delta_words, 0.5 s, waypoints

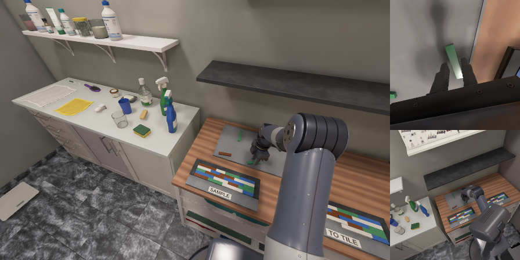R 333 681 475, -1 100 0, 2 0 -100, 25. Base. Camera 1535, 0 69 73, 100 0 0

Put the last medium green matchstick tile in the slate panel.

R down 12 tipaway 0 B500500500
